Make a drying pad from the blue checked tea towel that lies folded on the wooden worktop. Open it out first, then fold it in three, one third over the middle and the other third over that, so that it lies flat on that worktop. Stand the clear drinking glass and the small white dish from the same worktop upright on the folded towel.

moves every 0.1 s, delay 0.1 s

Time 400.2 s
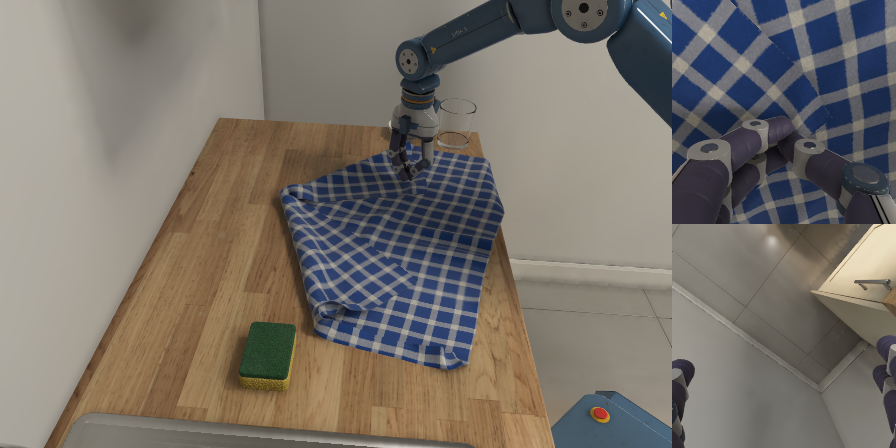C536 R631599595496600493421493439126t500425646i512574647m488574647e681569534 L538646497500600500577500436000t500504645i512497647m488497646e589546442

Lt500499500i500501500m500501500
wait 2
Lt500501500i500500499m500499500
Li500499500
hold
Lt500500499i500501500m500500499
hold
Lt500499500m500501500
L504499496501501500500t500501501i500498500m500498501
L510499493503501500500t500510501i500490500m500490501
L515499491504500499500t500520501i500481501m500480501
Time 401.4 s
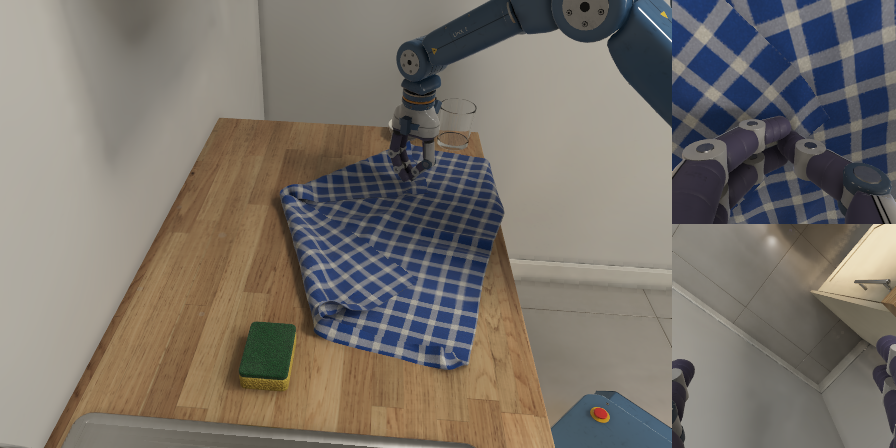C536 R631599595496600493421493439126t500425646i512574647m488574647e681569534 L538646496501600501576500436000t500504645i512496646m488496646e589545441

L516498490504499499500t500522500i500479500m500479500
L516499490504500498500t500514500i500485500m500486500
L516499491504500498500
L516500491504500498500
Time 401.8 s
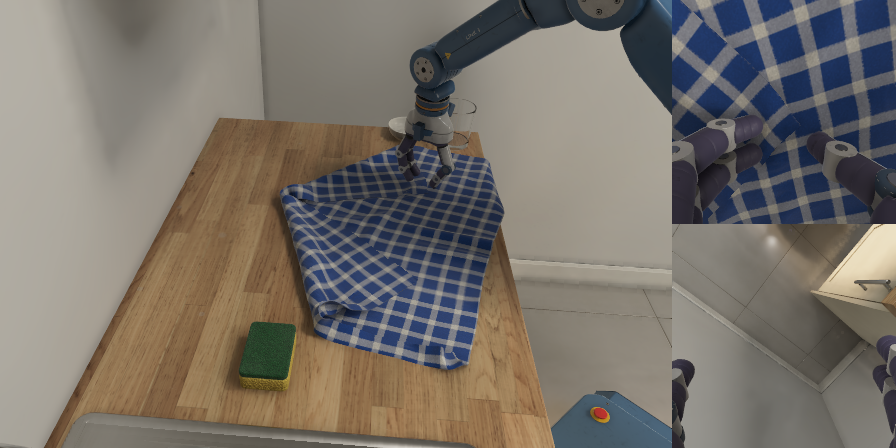C536 R631599595496600493421493439126t500425646i512574647m488574647e681569534 L545646493503600507577503436033t500526646i512476647m488476647e591540437

L516499490504500499500i500499500m500499500
L513499492503500499500
L507498495
hold
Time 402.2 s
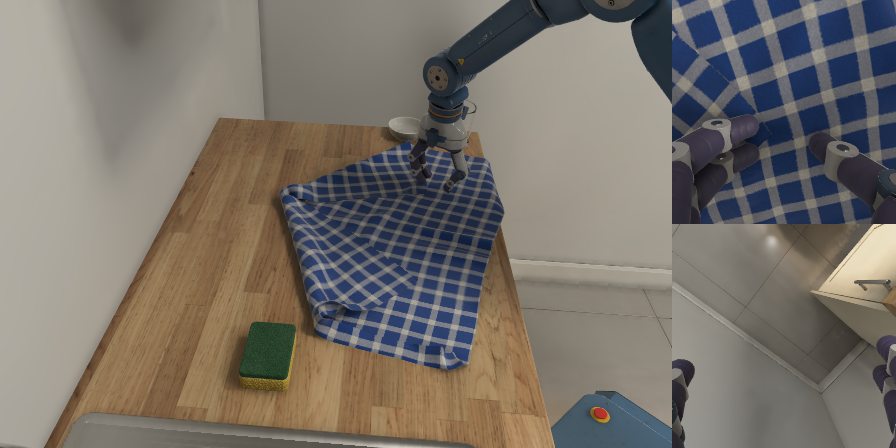C536 R631599595496600493421493439126t500425646i512574647m488574647e681569534 L550646491504599512577505436035t500527646i512474647m488474647e592536432

hold
hold
hold
hold
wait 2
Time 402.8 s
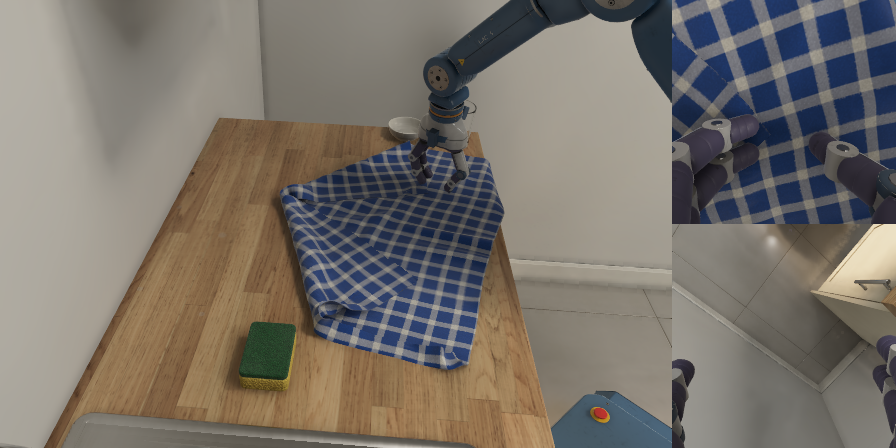C536 R631599595496600493421493439126t500425646i512574647m488574647e681569534 L550646491504599512577504436035t500527646i512474647m488474647e592536432

L501506502
L501513504
L501514504
L501509501
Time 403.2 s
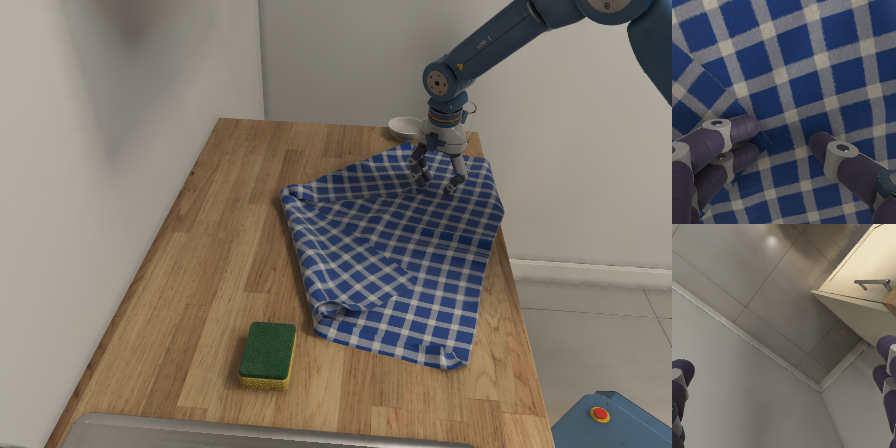C536 R631599595496600493421493439126t500425646i512574647m488574647e681569534 L551650492504599512576504436035t500527646i512474647m488474647e592537434

L501504498
hold
hold
hold
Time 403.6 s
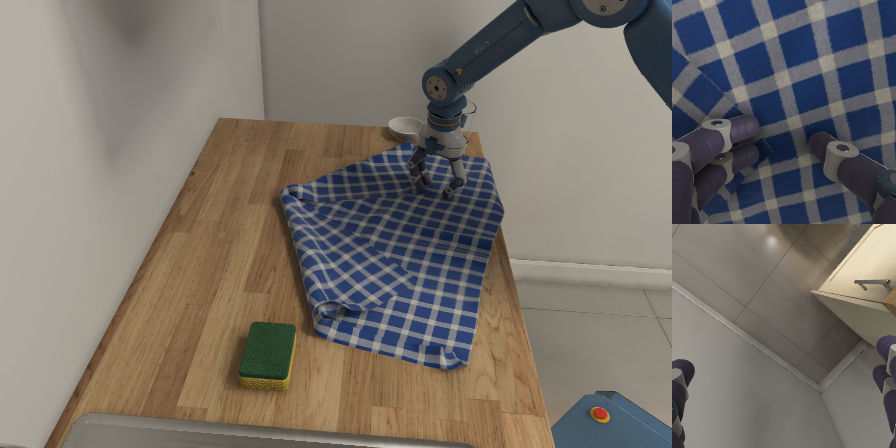C536 R631599595496600493421493439126t500425646i512574647m488574647e681569534 L551651493504599512577504436035t500527645i512474647m488474647e591539436

L500501499t500507500i500494500m500494500
L499501500t500521500i500483500m500480500
L498501500500500499500t500527499i500481500m500473499
L498501500t500527498m500474498
L498501500t500520498m500482498
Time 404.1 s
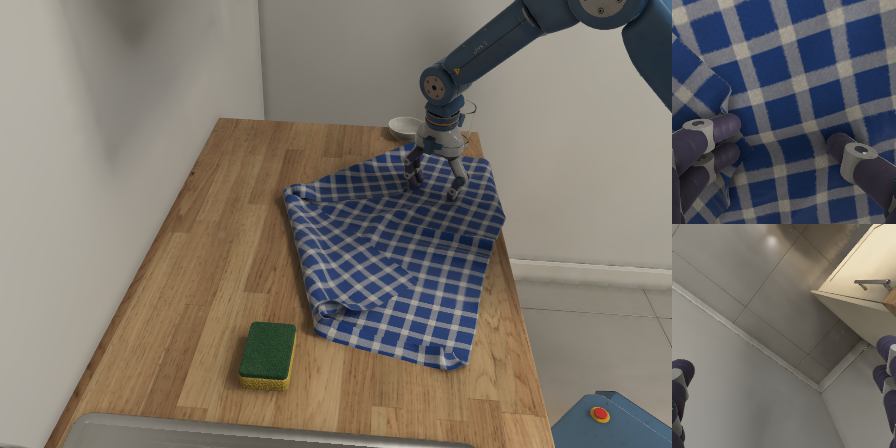C536 R631599595496600493421493439126t500425646i512574647m488574647e681569534 L550651493505599512576504436070t500545645i512458647m488455647e591539436

L498500500t500512498m500490498
L499499500t500501500i500501500m500497500
L499499500t500488502i500504500m500508502
L498499501500499500500t500482502i500508500m500513502
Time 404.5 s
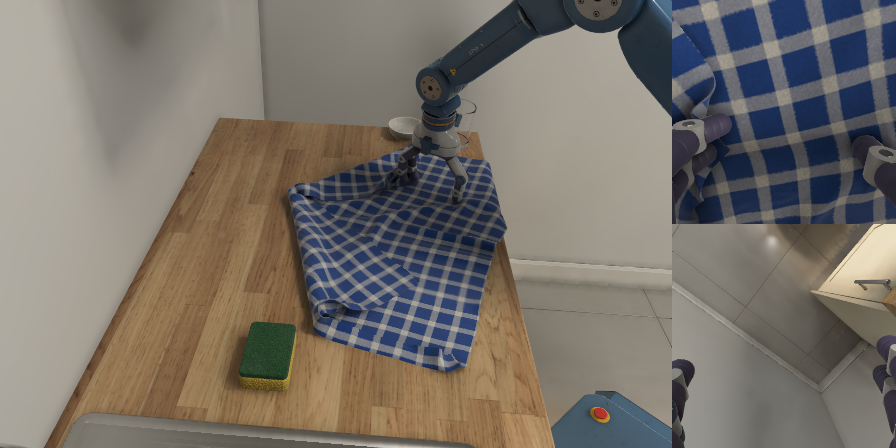C536 R631599595496600493421493439126t500425646i512574647m488574647e681569534 L549652494505599512576503436091t500557644i512455647m488443645e590541437

L497499501t500482501i500508499m500514501
L498501501499500500500
L498501500t500492500i500504500m500506500
L498501500500500500500t500497500i500502500
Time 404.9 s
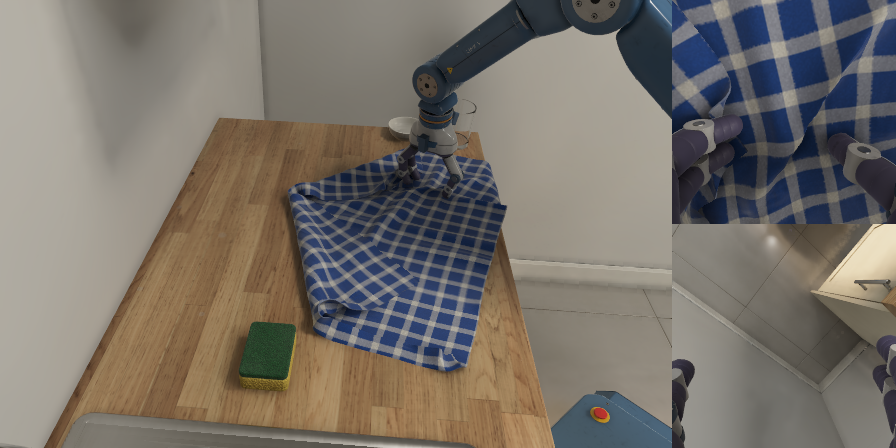C536 R631599595496600493421493439126t500425646i512574647m488574647e681569534 L548651495506599511577502436063t500540645i512463646m488456646e590542438

L498500500t500495500i500505500m500506500
Lt500497500
hold
Lt500499500i500502500m500503500
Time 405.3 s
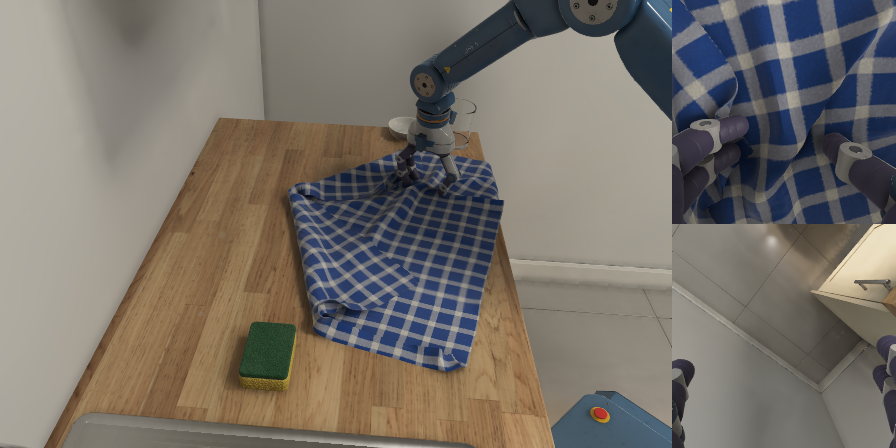C536 R631599595496600493421493439126t500425646i512574647m488574647e681569534 L547651496506599511577503436054t500536645i512467646m488461646e589542438

hold
hold
hold
hold
L500490499
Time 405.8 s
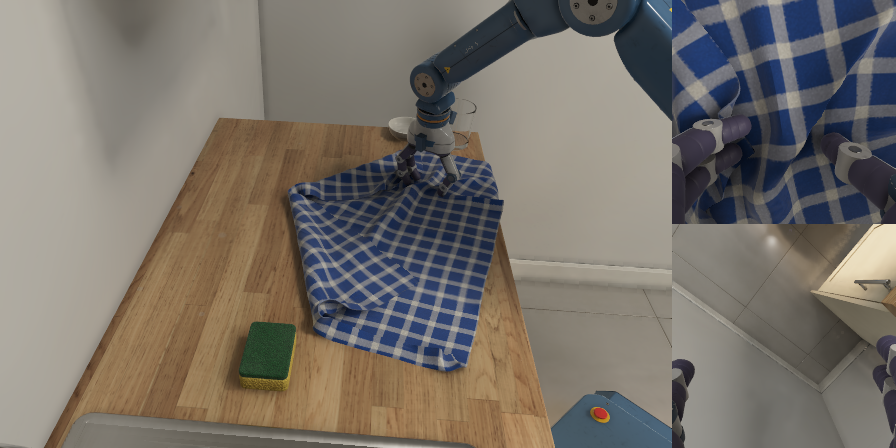C536 R631599595496600493421493439126t500425646i512574647m488574647e681569534 L547651496506599511577503436053t500535645i512469646m488462646e589542438

L498480501499500500500
L492477506498500502500t500506500i500492500m500498500
L488481510496500502500t500512500i500485500m500491500
L485487513495500502500
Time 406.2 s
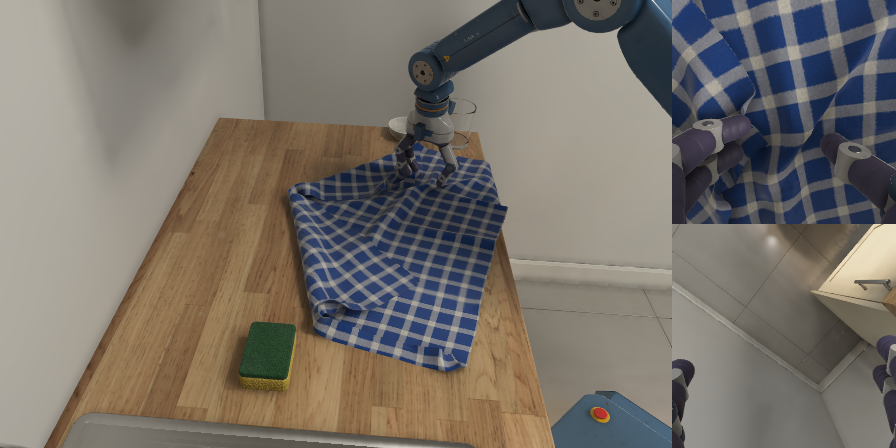C536 R631599595496600493421493439126t500425646i512574647m488574647e681569534 L545645497505599510577502436054t500536645i512467646m488463646e591541438

L483490514495500503500i500492500
L483490515495499503500
L485490513496499503500
L492493506
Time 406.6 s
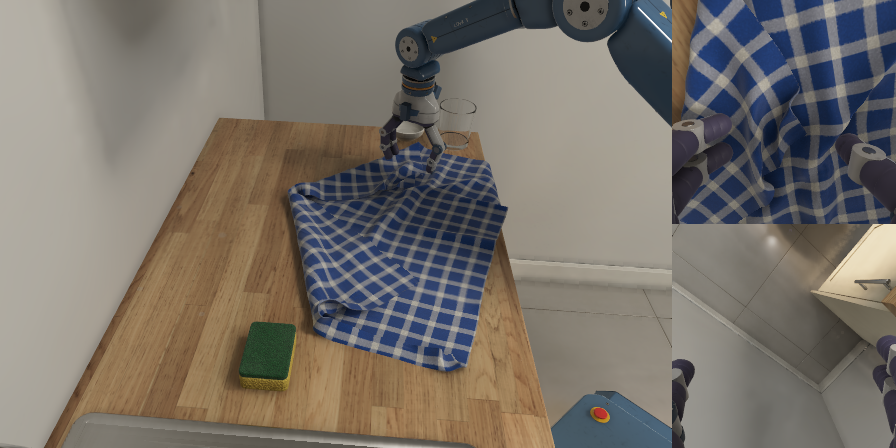C536 R631599595496600493421493439126t500425646i512574647m488574647e681569534 L538641504502600502577500436075t500546645i512455646m488454646e590547445

L499497500499500501500
hold
hold
hold
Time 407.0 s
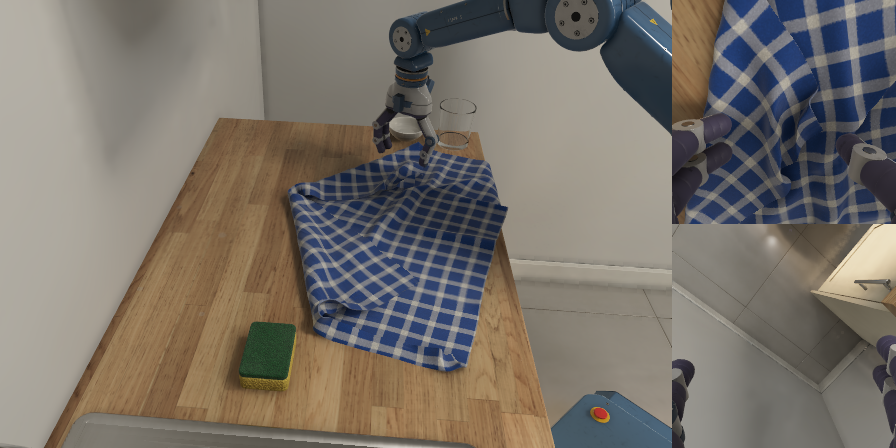C536 R631599595496600493421493439126t500425646i512574647m488574647e681569534 L535639506500600500577499436075t500547645i512455646m488454646e590551447

hold
hold
L503500497500501501500t500492500i500508500m500508500
L504501496500502501500t500487500i500512500m500513500
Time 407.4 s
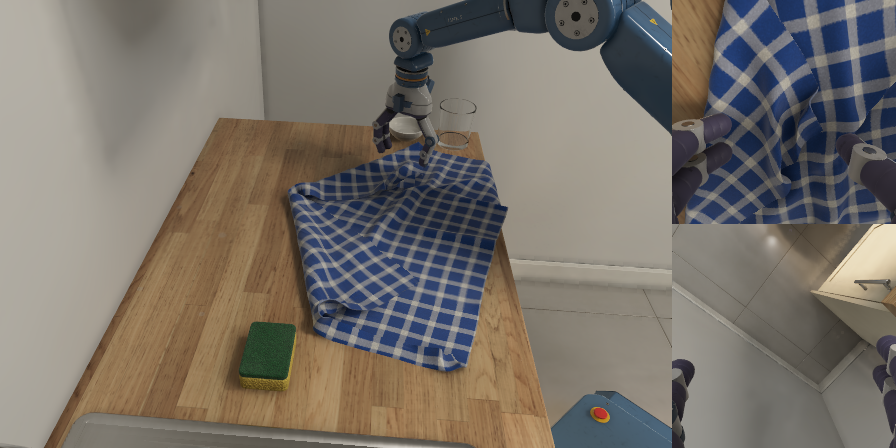C536 R631599595496600493421493439126t500425646i512574647m488574647e681569534 L535640506500600500577500436075t500547645i512455646m488454646e590551447

L504502496500503500500t500488500i500512500m500513500
L504502495501503500500t500488500i500512500m500512500
L505503495501503500500t500489500i500512500m500512500
L505502495500503500500t500489500i500512500m500512500
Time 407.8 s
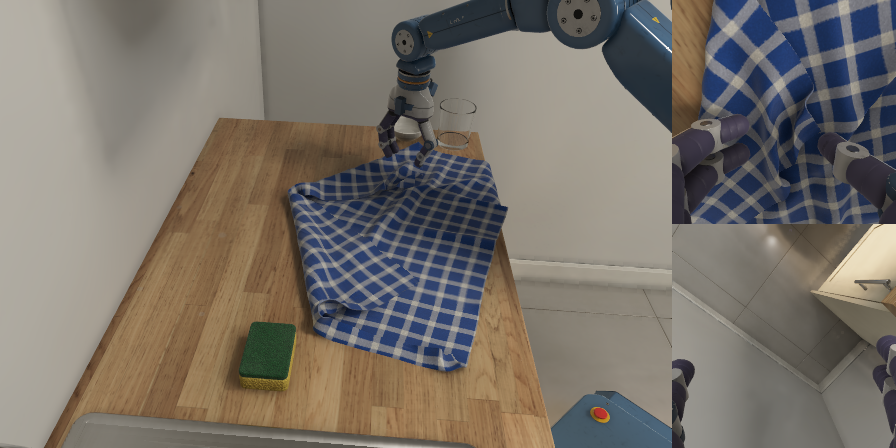C536 R631599595496600493421493439126t500425646i512574647m488574647e681569534 L536641505500600500574500433045t500532645i512469646m488469646e590550447

L504502496500503500500t500497500i500502500m500502500
L504502496500503500500t500496500i500503500m500503500
L505502496500502500500i500502500
L505502496500502500500t500493498i500506499m500505499
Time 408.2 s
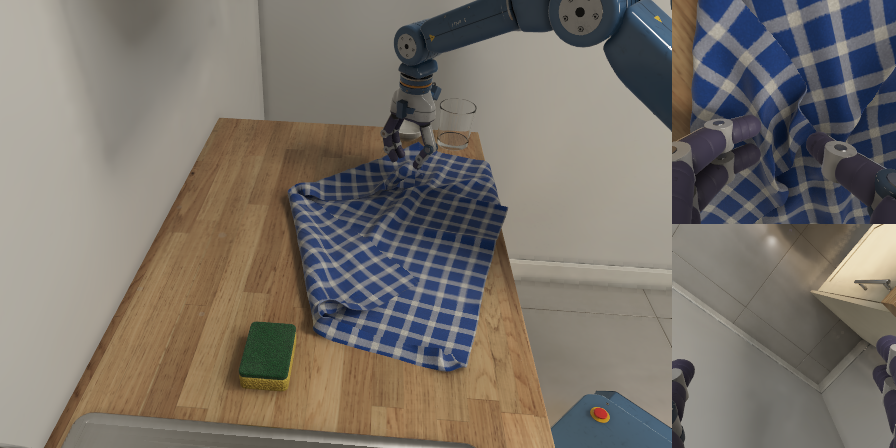C536 R631599595496600493421493439126t500425646i512574647m488574647e681569534 L537642504500600500571500430031t500524645i512476646m488476646e591549446

L504502496500503500500t500499500i500501500m500501500
L504502496500503500500t500496499i500503499m500503499
L504503496500503501500t500500501i500501500m500500501
L505504496500503501500t500496499i500503499m500503499
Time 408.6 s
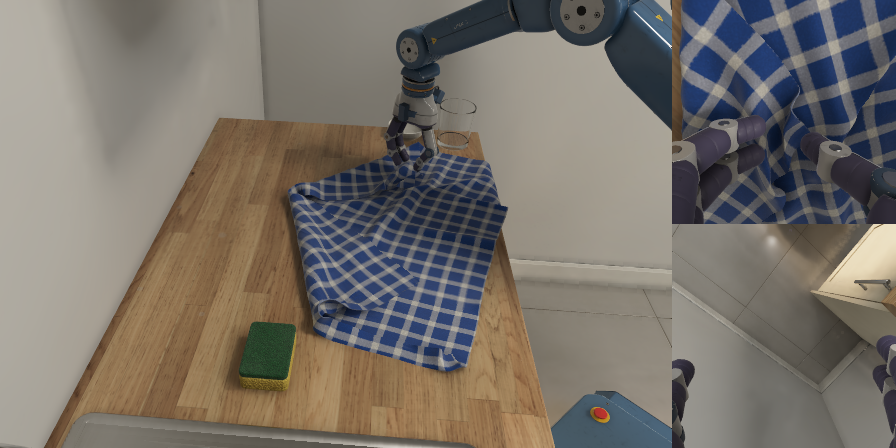C536 R631599595496600493421493439126t500425646i512574647m488574647e681569534 L538643504500600500568500427024t500520645i512479646m488479646e591549446

L504506496t500502501i500499501m500500501
L503507497
L502508497
L501508498
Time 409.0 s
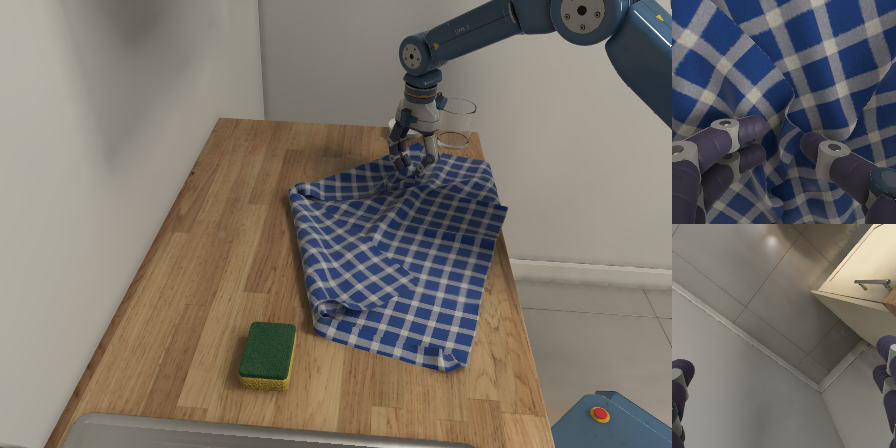C536 R631599595496600493421493439126t500425646i512574647m488574647e681569534 L539646503500600500567500425024t500521645i512479647m488479647e591549447

L501509498t500501500
L501508498
hold
L502501498
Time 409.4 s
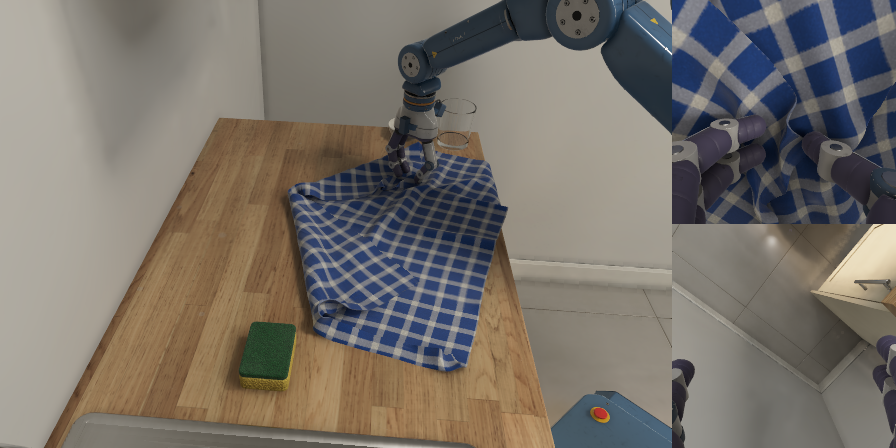C536 R631599595496600493421493439126t500425646i512574647m488574647e681569534 L539650503500600500567500425026t500522645i512479647m488479647e590551448

hold
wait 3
Lt500495500i500505500m500506500
hold
Lt500495500i500505500m500506500
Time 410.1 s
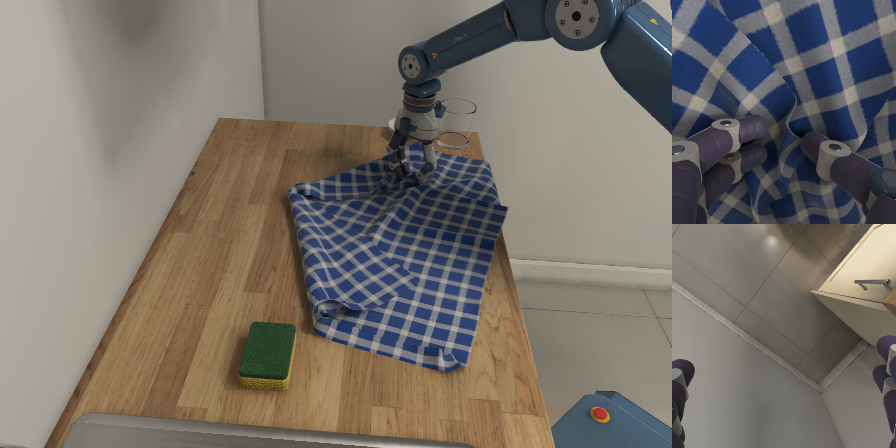C536 R631599595496600493421493439126t500425646i512574647m488574647e681569534 L539650503500600500567500425021t500520645i512481647m488481647e590551448

Lt500495500i500505500m500506500
Lt500495500i500505500m500506500
Lt500495500i500505500m500506500
Lt500495500i500505500m500506500
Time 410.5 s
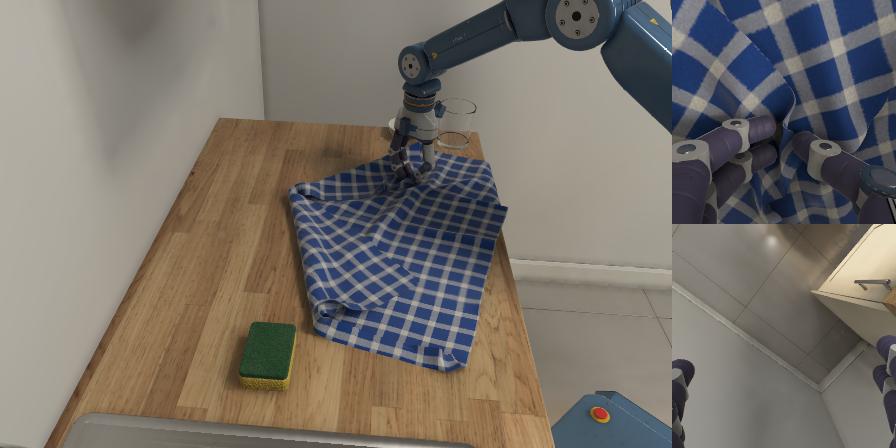C536 R631599595496600493421493439126t500425646i512574647m488574647e681569534 L539650503500600500567500425009t500514645i512487647m488488647e590551448

Lt500495500i500505500m500506500
Lt500495500i500506500m500506500
Lt500495500i500506500m500506500
Lt500494500i500506500m500506499
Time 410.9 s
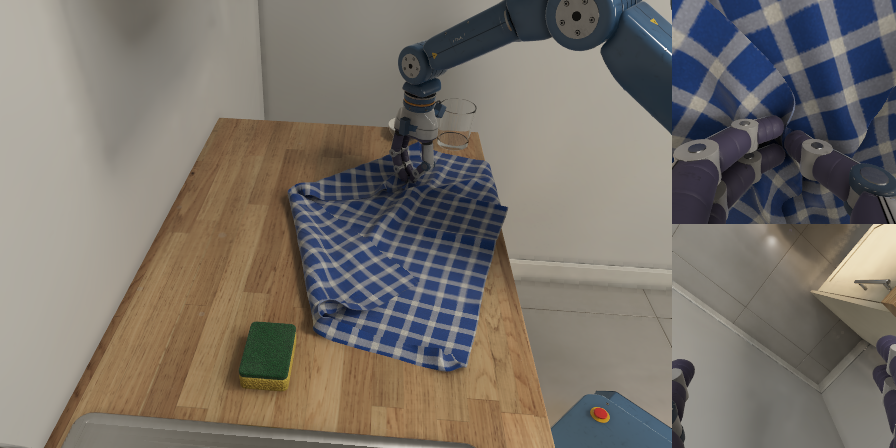C536 R631599595496600493421493439126t500425646i512574647m488574647e681569534 L539650503500600500567500425000t500509646i512492647m488494648e590551448

Lt500498499i500507499
Lt500495498i500504498m500507497
Lt500490496i500507497m500510496
Lt500486494i500509495m500513494
hold
Lt500486494
Li500509496
Lt500487494
hold
hold
L501498497
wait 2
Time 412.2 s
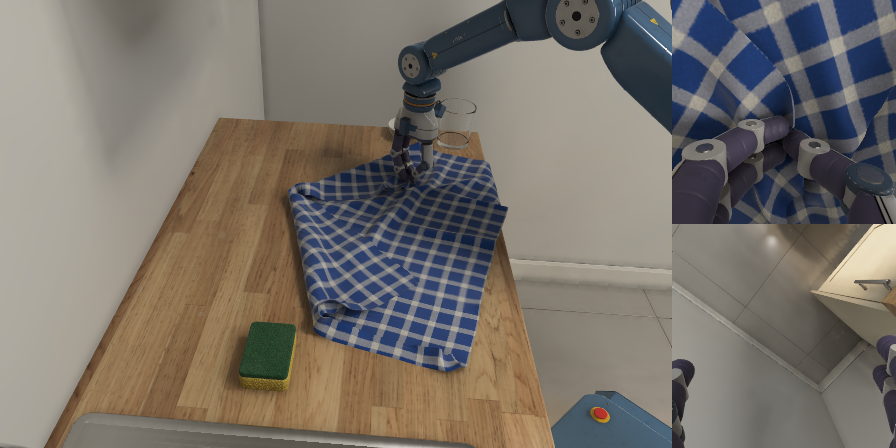C536 R631599595496600493421493439126t500425646i512574647m488574647e681569534 L539650503500600500567500425000t500508647i512496647m488494648e590551448

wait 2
L501495499
L497485502
L495478504
L497484502
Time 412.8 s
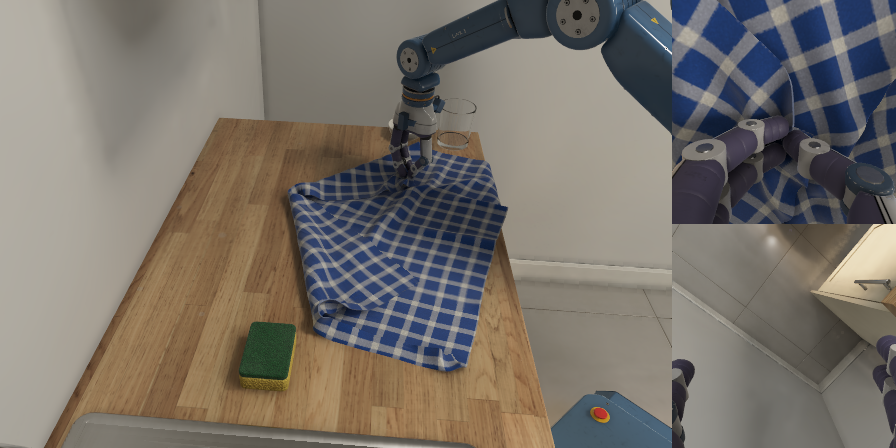C536 R631599595496600493421493439126t500425646i512574647m488574647e681569534 L538647504500600500567500425000t500508647i512496647m488494648e590550447

L501494499
hold
hold
L497487504504498502500
L491474511507496505500
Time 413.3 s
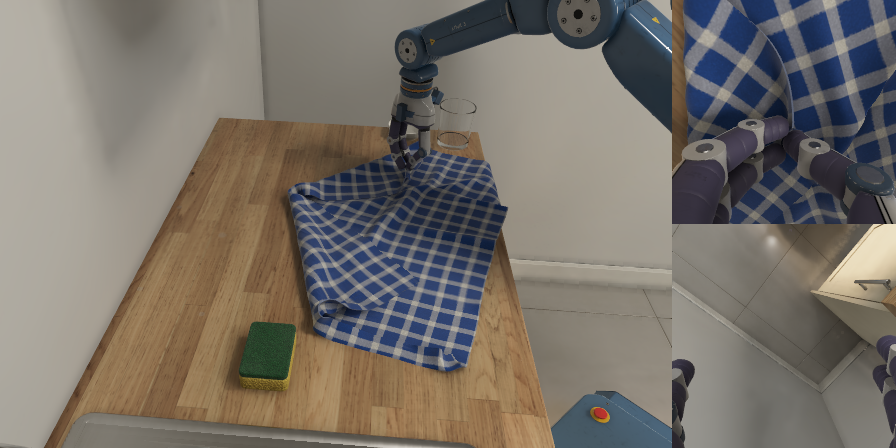C536 R631599595496600493421493439126t500425646i512574647m488574647e681569534 L537644505500600500567500425000t500508647i512496647m488494648e591550447

L485466518510493508500
L481466524512491509500
L477472530514490509500
L476482531513490508500
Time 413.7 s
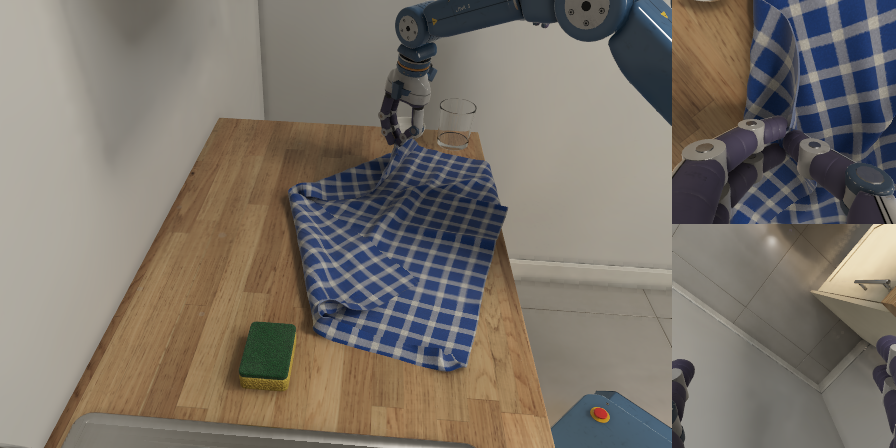C536 R631599595496600493421493439126t500425646i512574647m488574647e681569534 L531632513490599512572516433000t500508647i512496647m488494648e592547446

L478493530513491507500
L479500528514492508500
L481503525515493509500
L483506523516494509500
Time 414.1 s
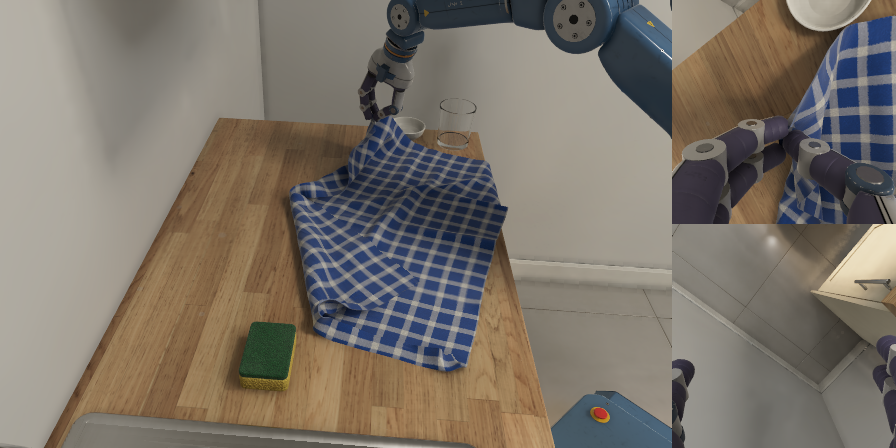C536 R631599595496600493421493439126t500425646i512574647m488574647e681569534 L520628528477593528578535447000t500508647i512496647m488494648e590553450

L485515521515493509500
L485525521514493508500
L486535520512492509500
L488540516510491511500
